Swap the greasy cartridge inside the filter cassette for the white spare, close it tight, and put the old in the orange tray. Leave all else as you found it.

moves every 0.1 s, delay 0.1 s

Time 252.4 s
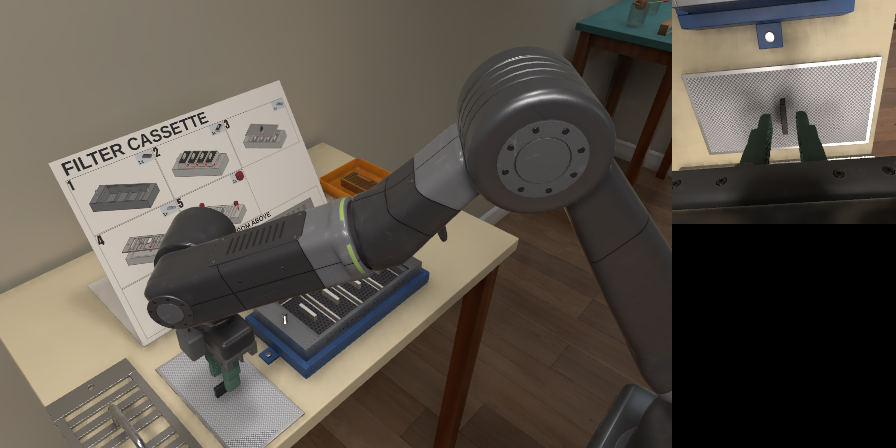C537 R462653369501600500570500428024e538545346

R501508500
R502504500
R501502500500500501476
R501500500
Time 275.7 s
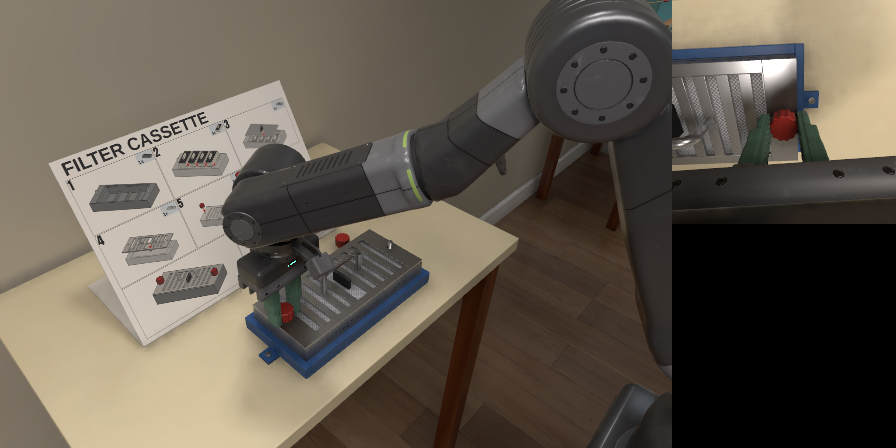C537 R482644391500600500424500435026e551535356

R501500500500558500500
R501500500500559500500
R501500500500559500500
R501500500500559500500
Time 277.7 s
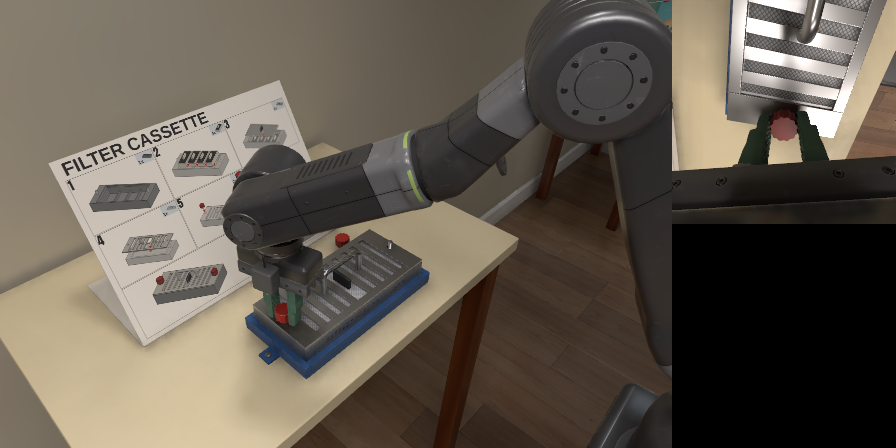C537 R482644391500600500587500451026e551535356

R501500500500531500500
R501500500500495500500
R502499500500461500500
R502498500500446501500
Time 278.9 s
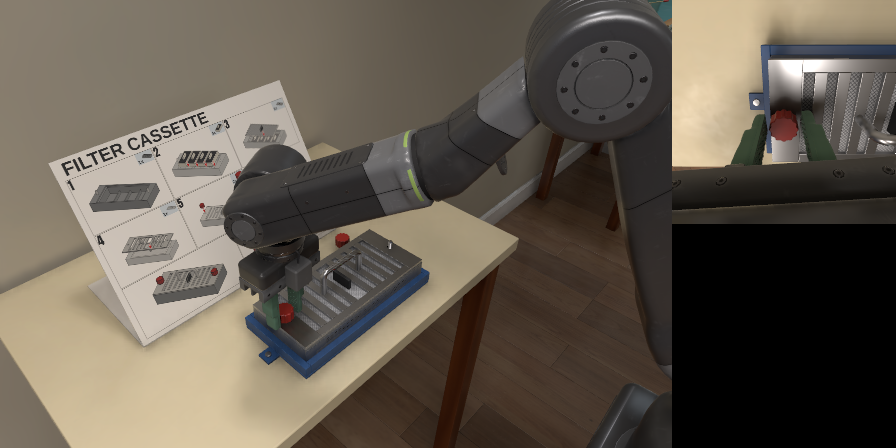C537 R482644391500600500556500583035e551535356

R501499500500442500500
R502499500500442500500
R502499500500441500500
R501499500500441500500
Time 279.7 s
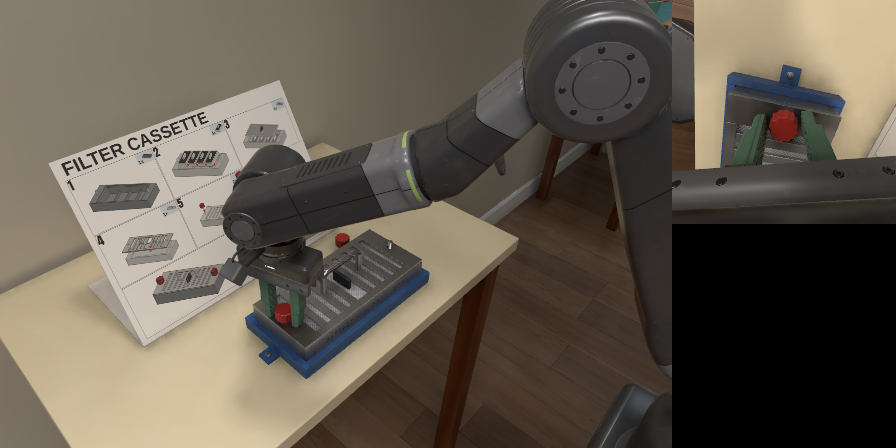C537 R482644391500600500407500536035e551535356

R501499500500441500500
R501500500500441500500
R502499500500444501480
R501499499500453501500
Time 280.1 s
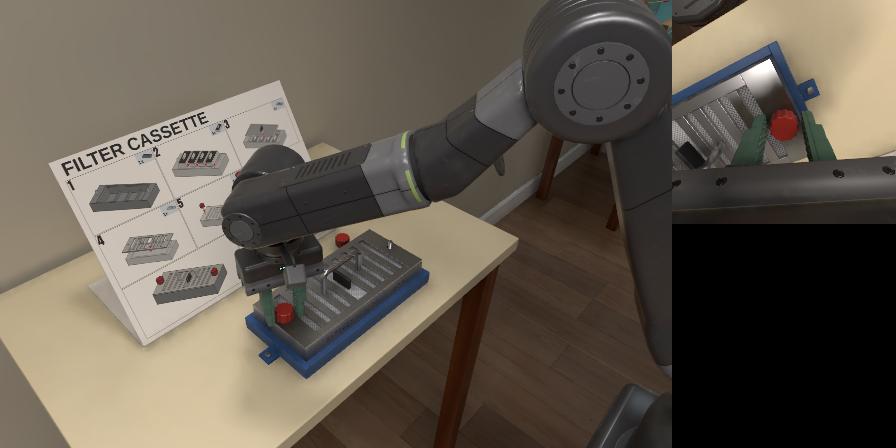C537 R482644391501600500413500450035e551535356

R501499500500465500500
R501499500500481500500
R501499500500494500500
R501499500500499500500
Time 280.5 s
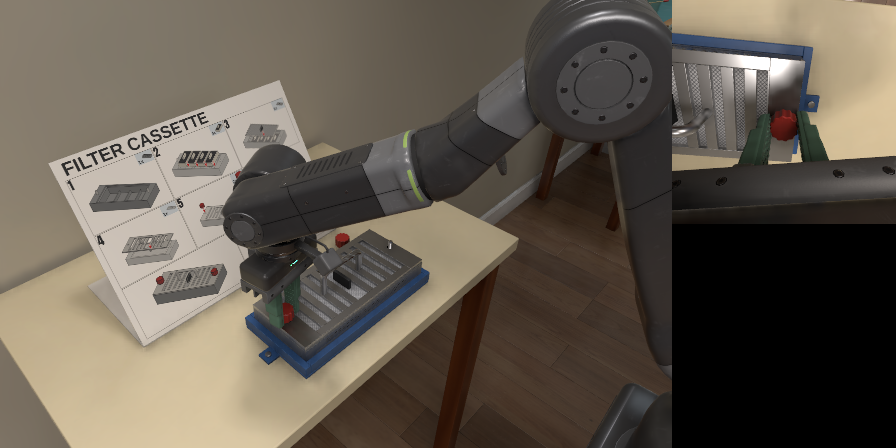C537 R482644391500600500443500418025e551535356

hold
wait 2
R501500500500524500500
R501500500500548500500
R501500500500556500500
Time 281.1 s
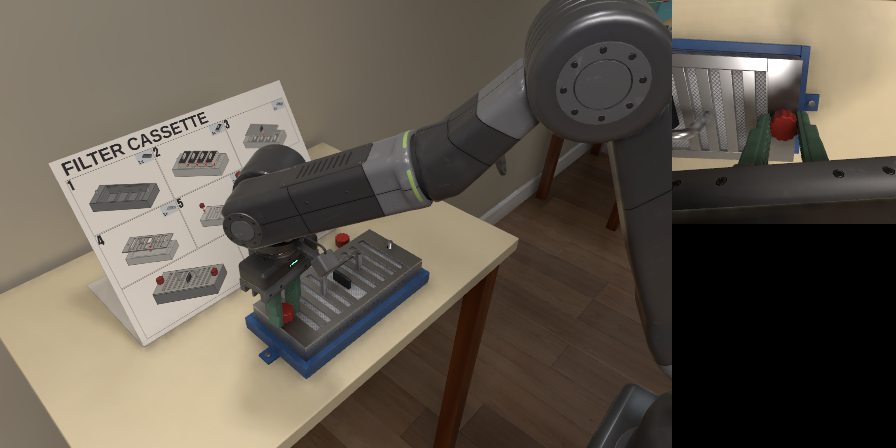C537 R482644391500600500439500421025e551535356

R501500500500558500500
R501500500500559500500
R501500500500558500500
R501500500500558500500
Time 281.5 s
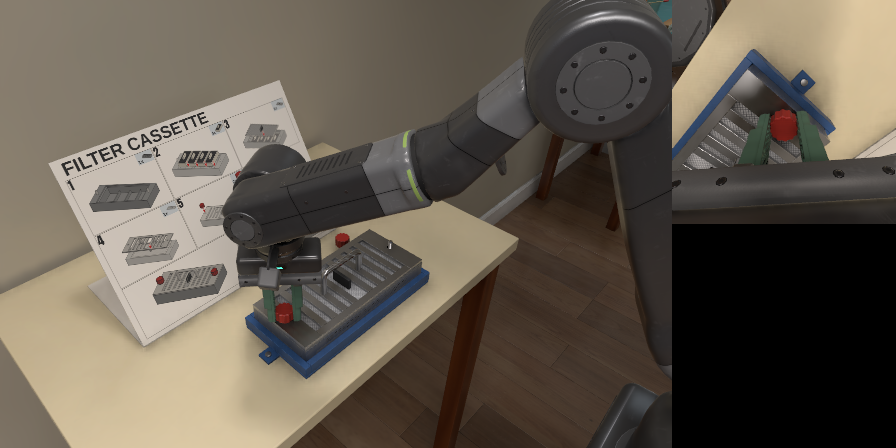C537 R482644391500600500400500507025e551535356

R501500500500558500500
R501500500500558500500
R501500500500559500500
R501500500500559500500
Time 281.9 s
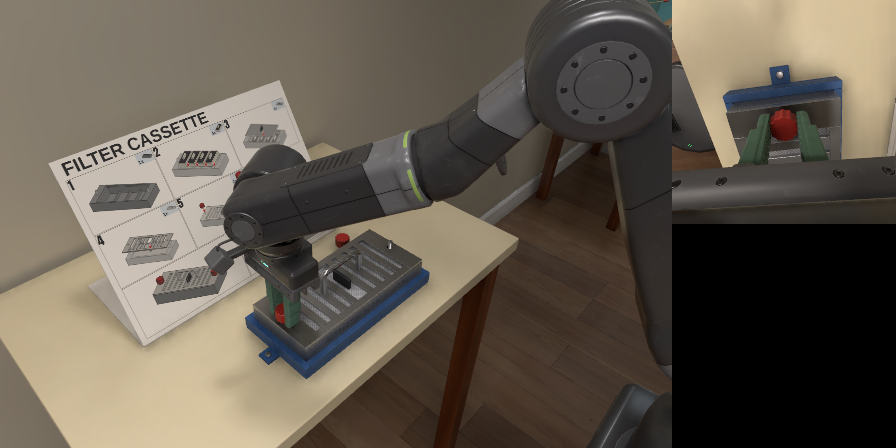C537 R482644391500600500442500582025e551535356

R501500500500558500500
R501500500500558500500
R501500500500559500500
R501500500500559500500
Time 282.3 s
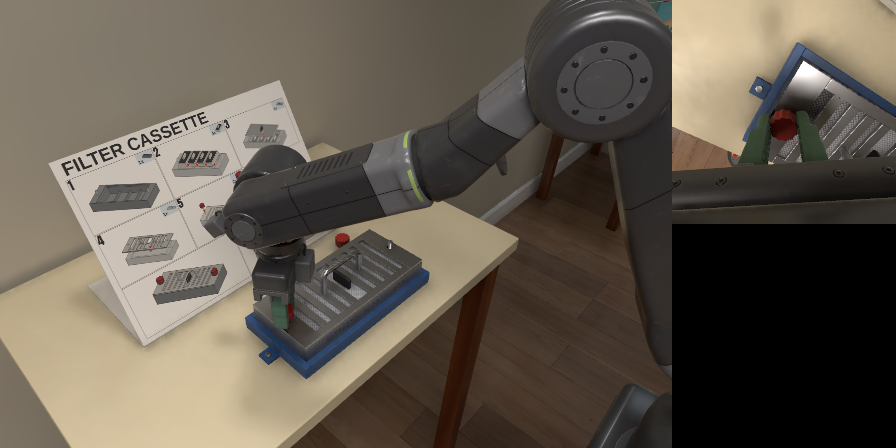C537 R482644391500600500528500596025e551535356

R501500500500558500500
R501500500500558500500
R501500500500558500500
R501500500500559500500
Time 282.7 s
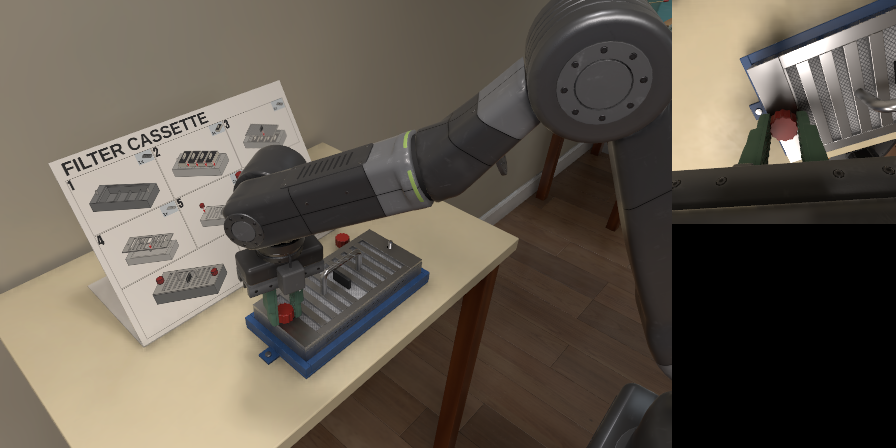C537 R482644391500600500593500537025e551535356

R501500500500559500500
R501500500500558500500
R501500500500556500510
R501500500500547500500
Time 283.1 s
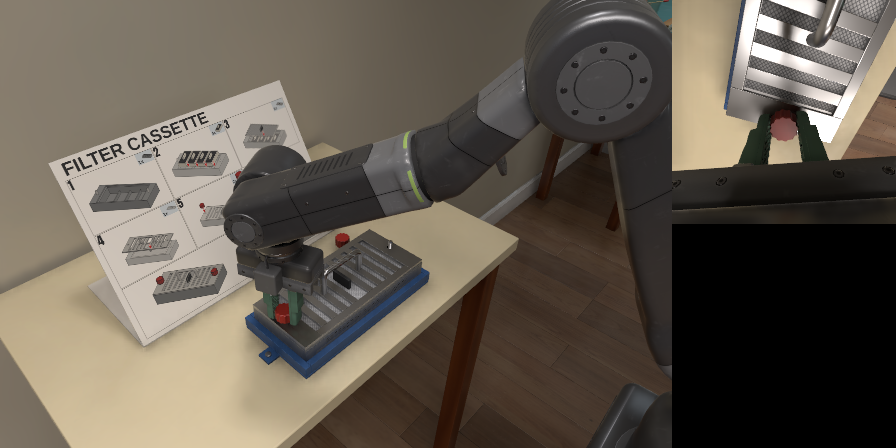C537 R482644391500600500587500451025e551535356

R501500500500532500500
R501500500500496500500
R501499500500461500500
R501498500500445500500
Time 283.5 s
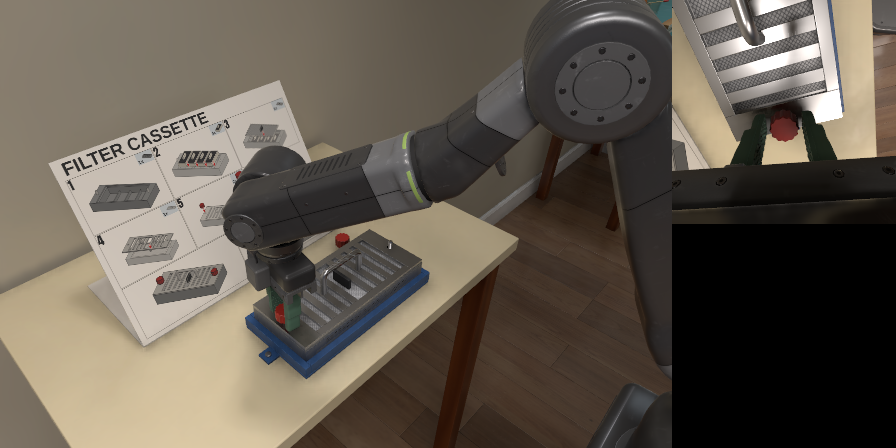C537 R482644391500600500557500417035e551535356

R502499499500442500500
R502499499500442500500
R501499500500442500500
R501499500499442500500
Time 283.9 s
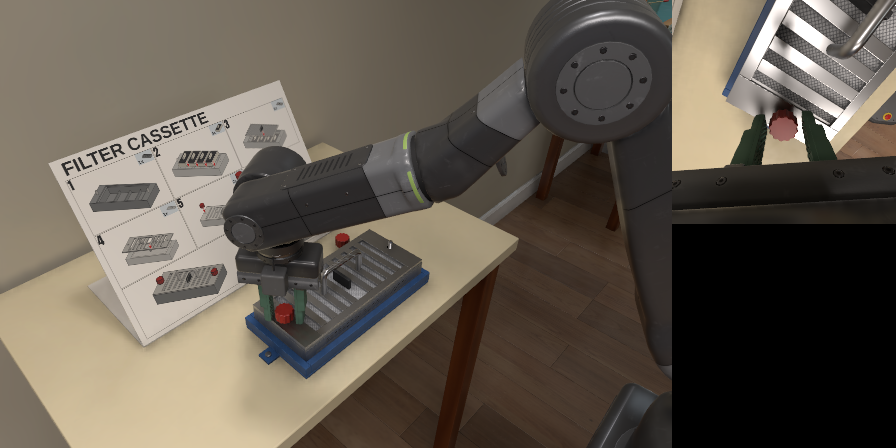C537 R482644391500600500599500485035e551535356

R501499500499441500500
R501499500500441500500
R501499500500442500500
R501500500500442500500
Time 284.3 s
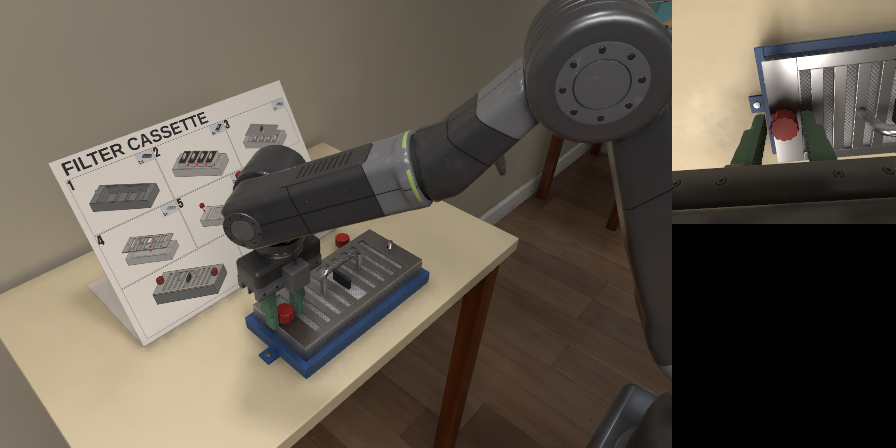C537 R482644391500600500565500576035e551535356

R502500500500442500500
R502499500500442500500
R501499500500441500500
R501499500500441501500
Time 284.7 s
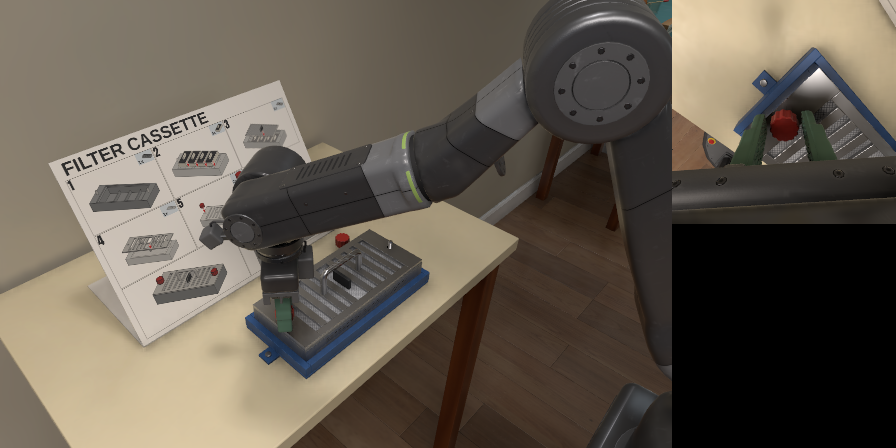C537 R482644391501600500481500598035e551535356

R501499500500442501500
R501499500500442500500
R501499500500442500500
R501499500500442500500
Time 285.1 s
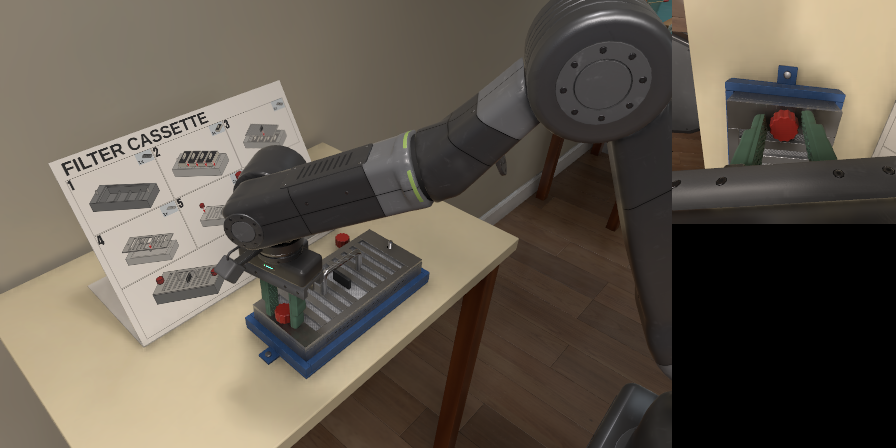C537 R482644391500600500411500546035e551535356

R502499500500442500500
R501499500500441500500
R501499500500443501480
R501499500500453501500
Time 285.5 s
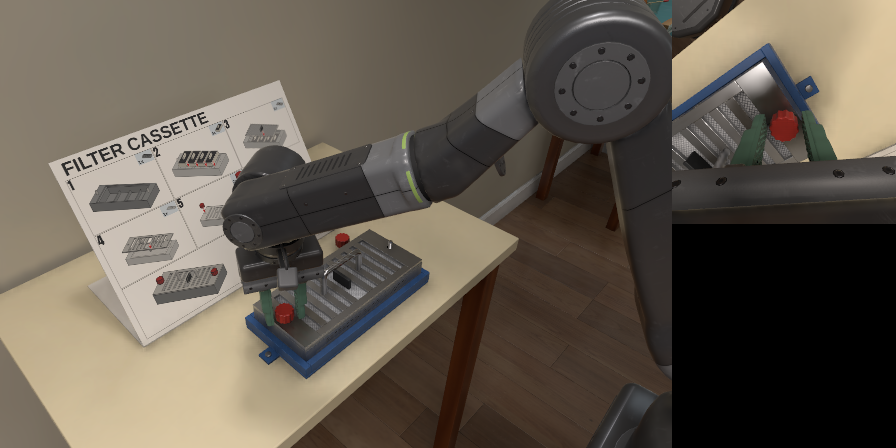C537 R482644391501600500404501470035e551535356

R502499500500465500500
R501499500500481500500
R501500500500494500500
hold
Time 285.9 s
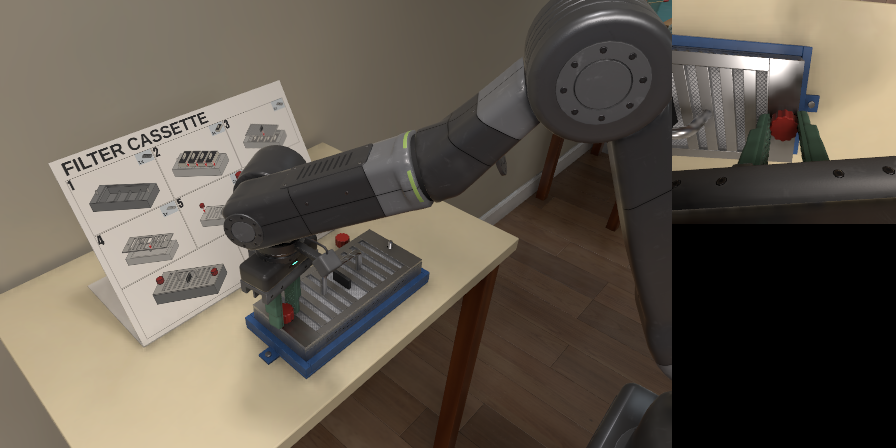C537 R482644391500600500441500419026e551535356

hold
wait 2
R501500500500524500500
R501500500500548500500
R501500500500557500500
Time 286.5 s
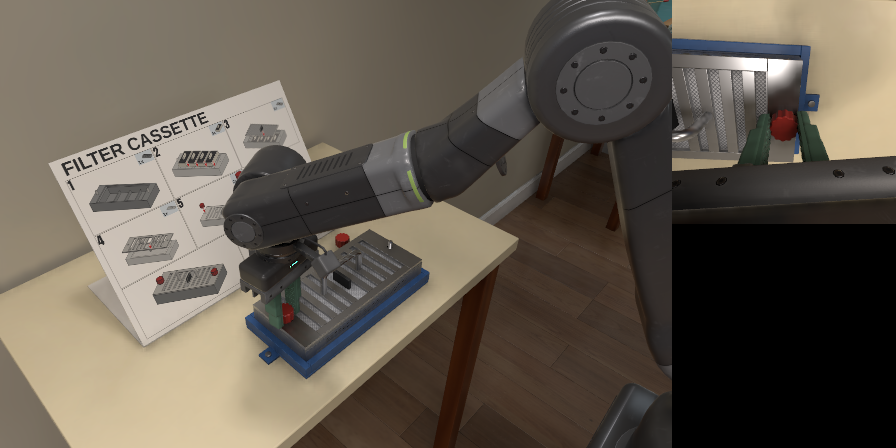C537 R482644391500600500439500421026e551535356

R501500500500558500500
R501500500500558500500
R501500500500558500500
R501500500500558500500
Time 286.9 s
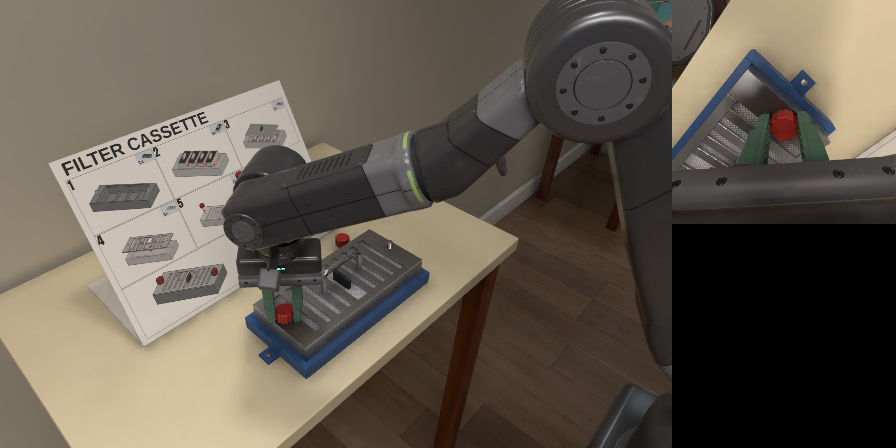C537 R482644391500600500400500506026e551535356

R501500500500558500500
R501500500500559500500
R501500500500559500500
R501500500500558500500
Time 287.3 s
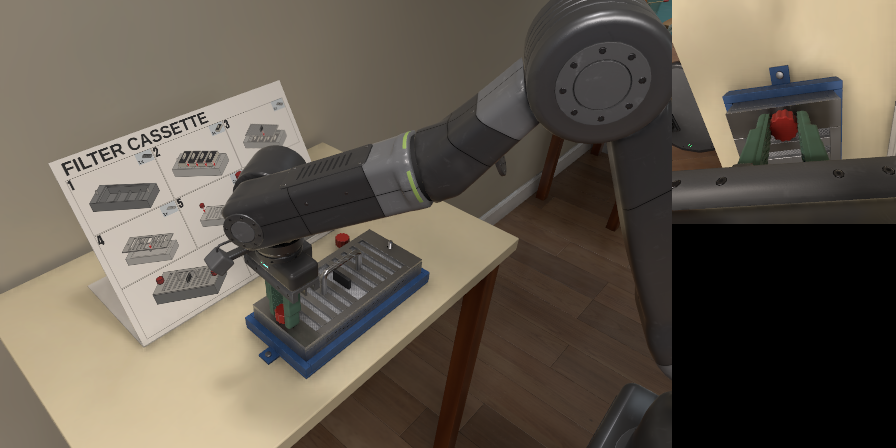C537 R482644391500600500443500582026e551535356

R501500500500558500500
R501500500500559500500
R501500500500559500500
R501500500500558500500
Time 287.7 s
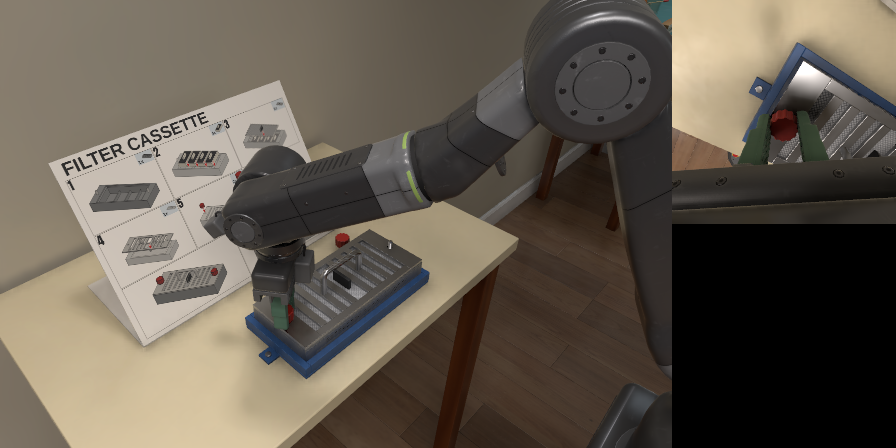C537 R482644391500600500518500598026e551535356

R501500500500558500500
R501500500500558500500
R501500500500558500500
R501500500500559500500
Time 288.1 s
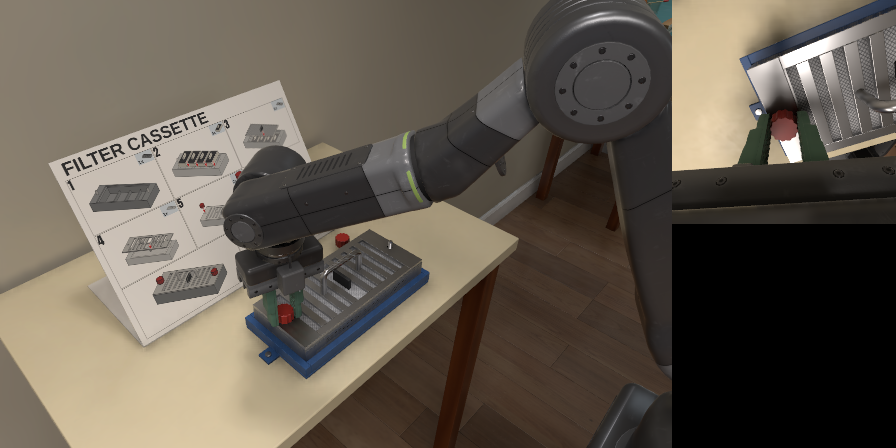C537 R482644391500600500593500538026e551535356

R501500500500559500500
R501500500500558500500
R501500500500556500510
R501500500500548500509
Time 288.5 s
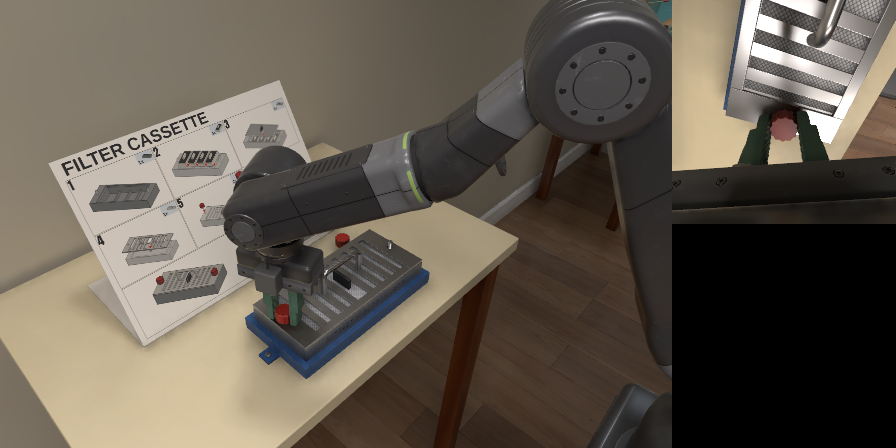C537 R482645391500600500587500451026e551535356

R501500500500532500500
R501500500500495500500
R501499500500461500500
R502498499500446500500
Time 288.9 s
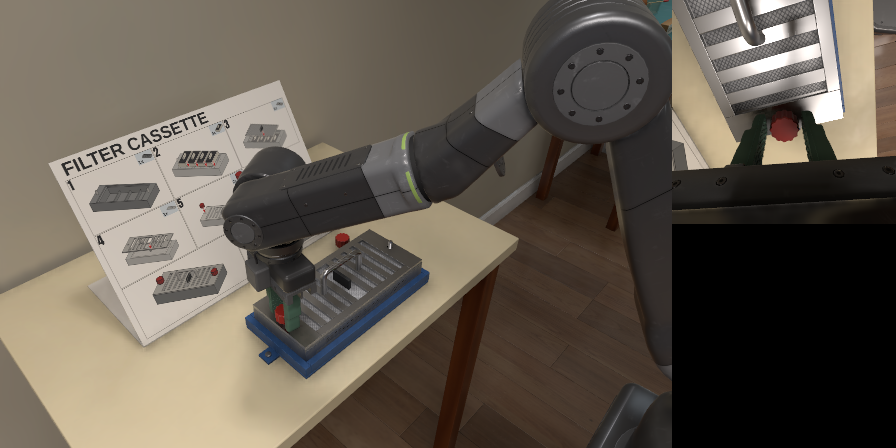C537 R482645391500600500562500422035e551535356

R502498499500442500500
R501499500500441500500
R501500500500441500500
R501500500500442500500
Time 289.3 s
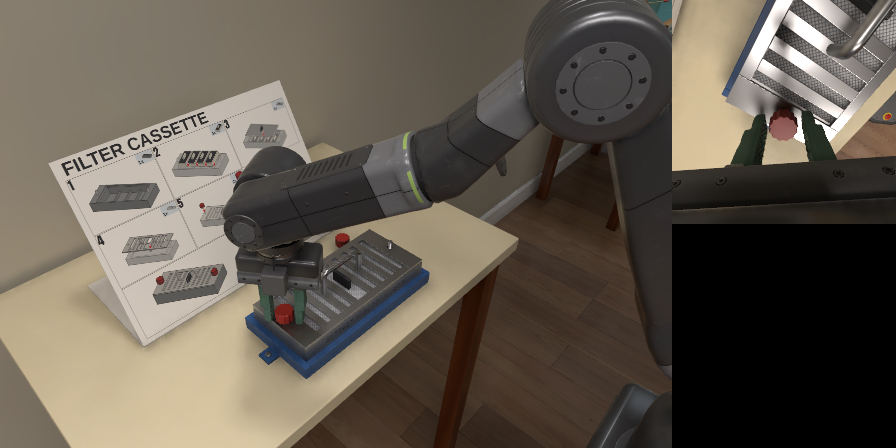C537 R482645391500600500600500497035e551535356

R501499500500442500500
R501499500500442500500
R501499500500442500500
R501499500500441500500
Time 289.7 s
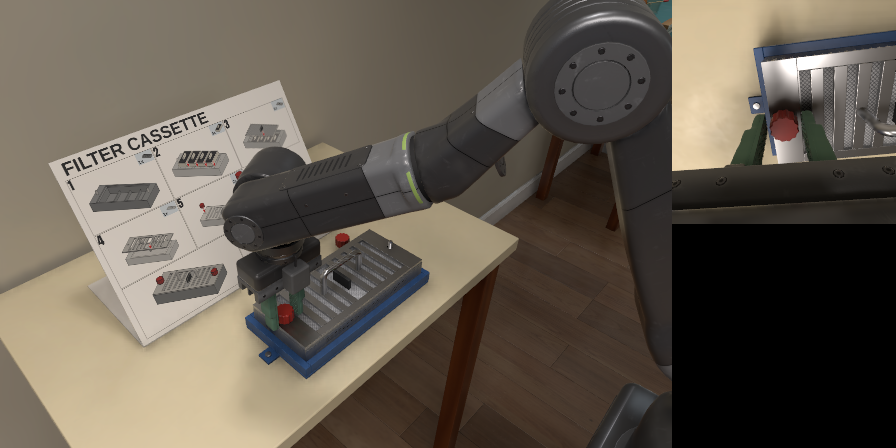C537 R482645391500600500565500576035e551535356

R502499500500441500500
R502499500500442500500
R501499500500442500500
R501499500500442500500
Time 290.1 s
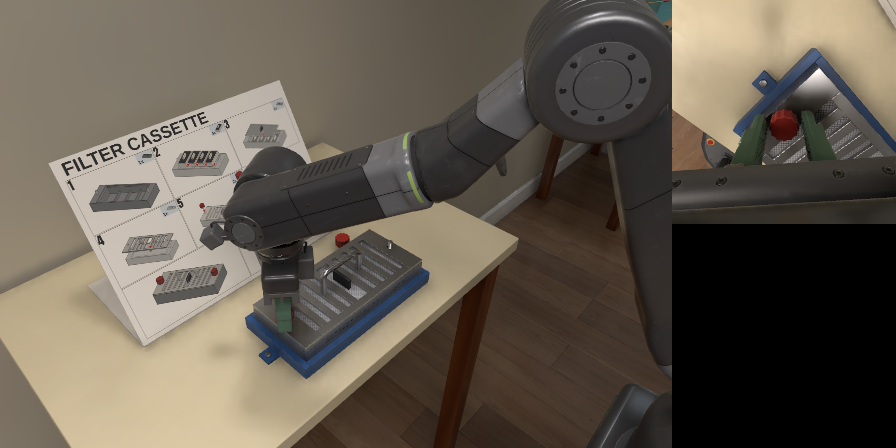C537 R482645391500600500481500598035e551535356

R501499500500442500500
R501499500500442500500
R501499500500441500500
R501499500500441500500
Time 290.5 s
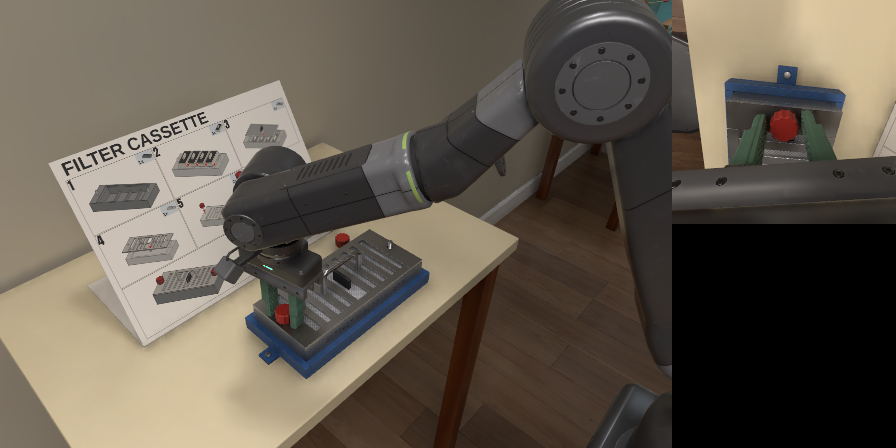C537 R482645391500600500412500547035e551535356

R501499500500442500500
R502500500500442500500
R502500500500443500480
R501499500500453501500
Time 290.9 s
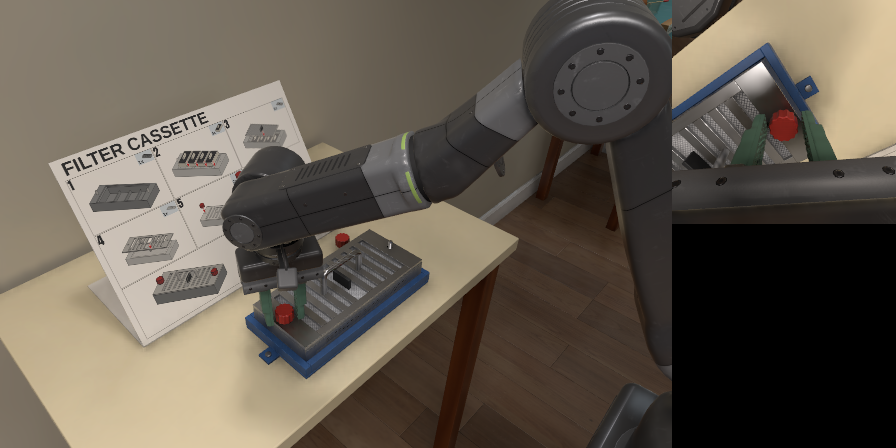C537 R482645391501600500408501460035e551535356

R501499500500465501500
R501499500500481500500
R501499500500494500500
hold
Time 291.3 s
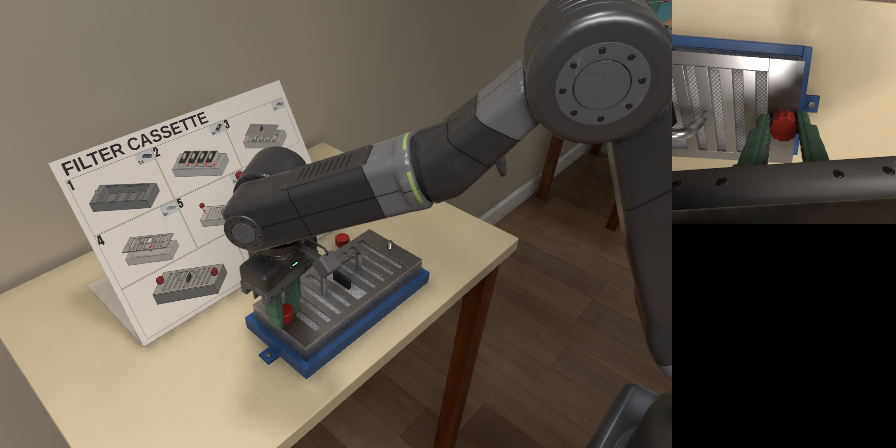C537 R482645391500600500442500418026e551535356

hold
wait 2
R501499500500523500500
R501499500500545500500
R501499500500552500500
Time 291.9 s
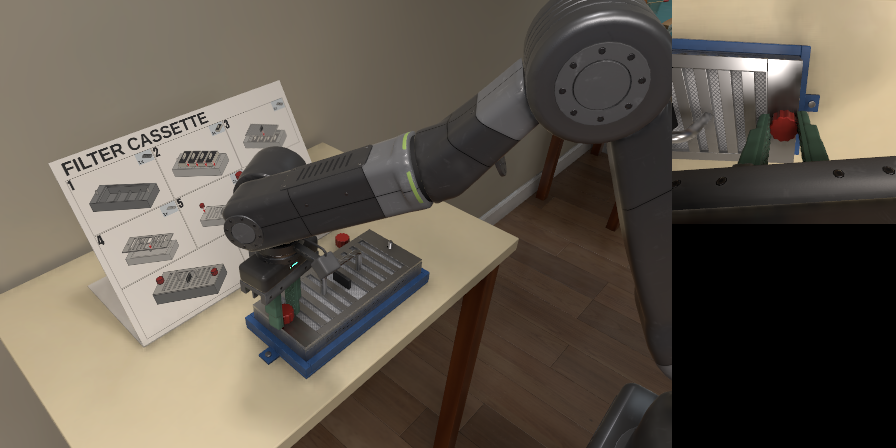C537 R482645391500600500432500427026e551535356

R501499500500553500500
R501499500500554500500
R501499500500554500500
R501499500500553500500
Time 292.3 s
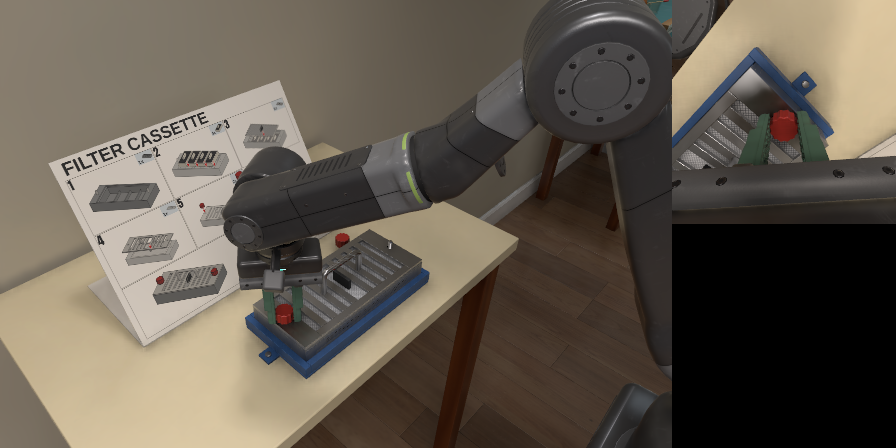C537 R482645391500600500400500499026e551535356

R501499500500553500500
R501499500500553500500
R501499500500553500500
R501499500500553500500
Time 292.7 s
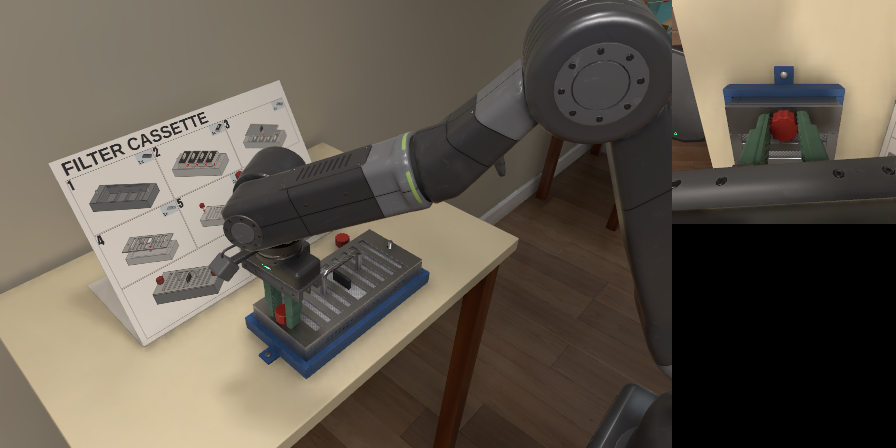C537 R482645391500600500424500565026e551535356

R501499500500553500500
R501499500500554500500
R501499500500554500500
R501499500500553500500
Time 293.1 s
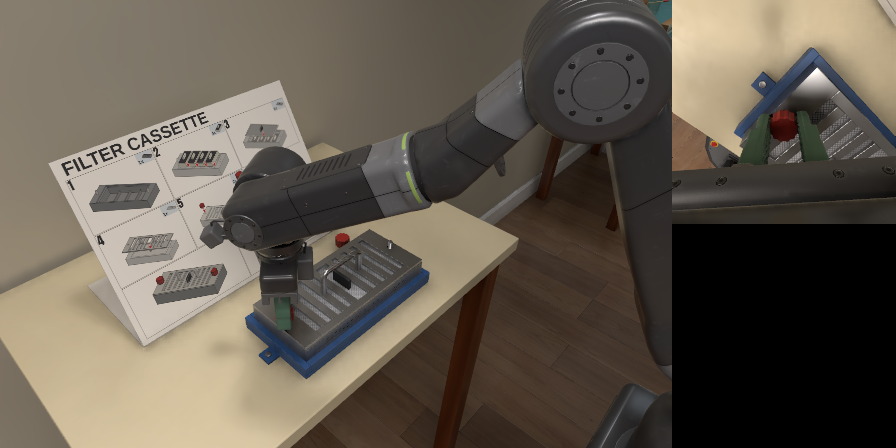C537 R482645391500600500506500600026e551535356

R501499500500553500500
R501499500500553500500
R501499500500551500500
R501499500500542500500
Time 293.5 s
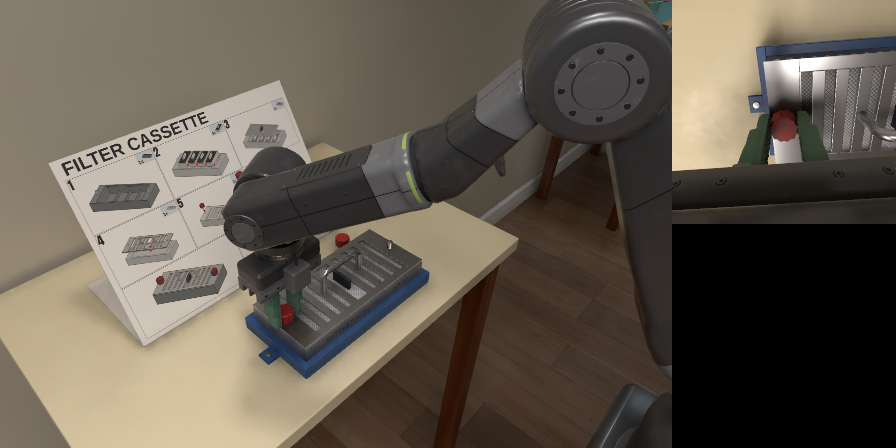C537 R482645391500600500570500571026e551535356

R501499500500532500500
R501499500500527500500
R501499500500526500500
R501499500500525500500
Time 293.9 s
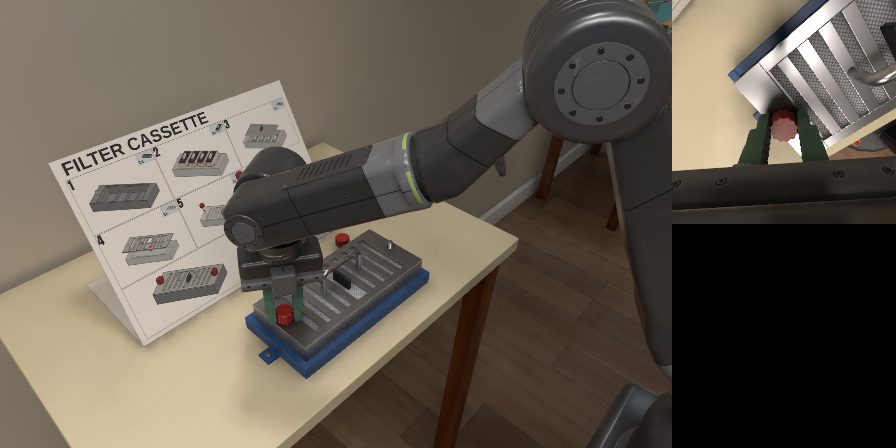C537 R482645391500600500599500514026e551535356

R501499500500525500500
R501499500500526500500
R501499500500526500500
R501499500500526500500
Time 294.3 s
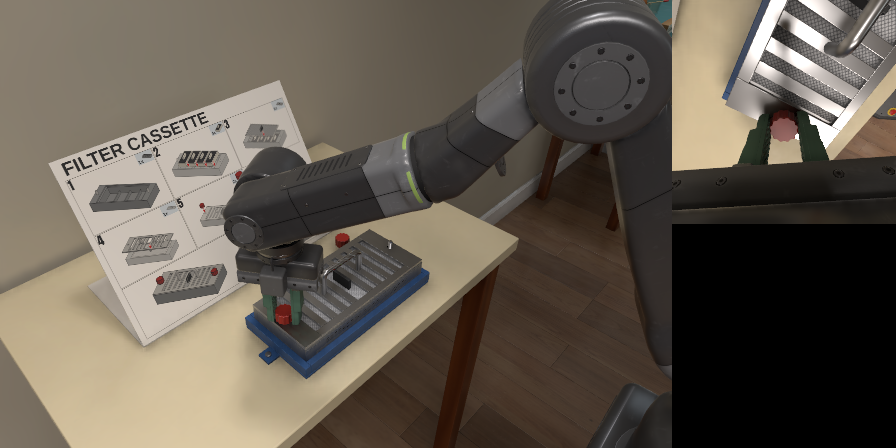C537 R482645391500600500597500475026e551535356

R501499500500525500500
R501499500500520500500
R501499500500513500500
R502499499500510500500
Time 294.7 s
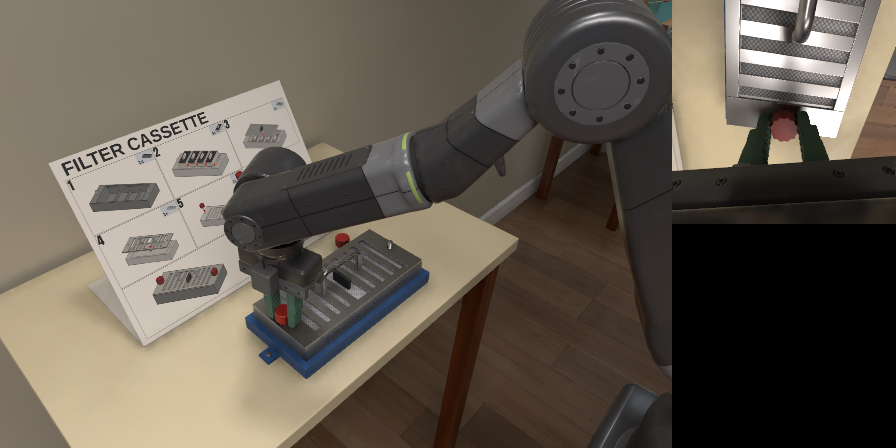C537 R482645391500600500583500444026e551535356

R502499499500510500500
R502499500500510500500
R502499500500510500500
R502499500500510500500
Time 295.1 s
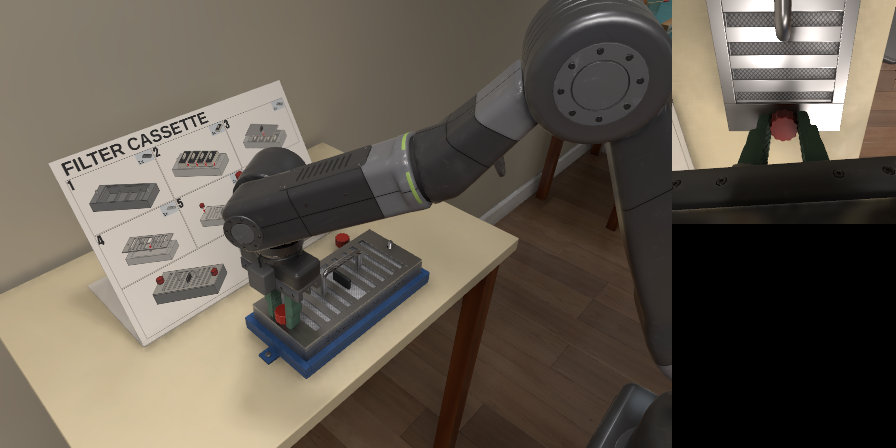C537 R482645391500600500576500435026e551535356

R502499500500509500500
R502499500500509500500
R501499499500509500500
R501499499500509500500
